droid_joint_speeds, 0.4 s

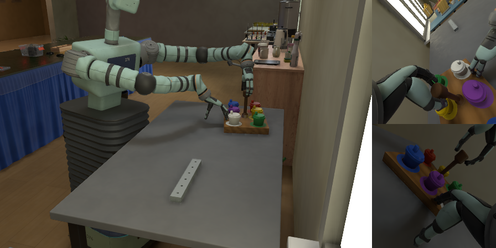R joints 93 -1 -77 62 64 -73 84, 517 223 43, 3 1 -100, 88 47 3, 81, tips 13 -10 103, 18 89 104, 3 90 105. L joints 68 68 -40 74 121 -82 -7, 622 330 164, -1 1 -100, -69 72 1, 42, tips 13 -11 104, 20 -66 105, 6 -66 105. Torso joints 185. Base. Camera 1242 -1112 575, -52 78 -35, 83 56 0

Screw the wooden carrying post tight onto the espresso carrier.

[0.00, 0.00, 0.00, -0.01, 0.00, 0.01, -0.01, 0.00, 0.000, 0.000, 0.000, 0.000, 0.000, 0.000, 0.000, 0.000, 0.000, 0.17, 0.24, -0.47, 0.75, -1.31, 0.17, 2.72, 0.48, -0.002, 0.001, 0.000, 0.000, 0.000, 0.000, 0.000, 0.000, 0.000, 0.000, 0.000, 0.000, 0.000]
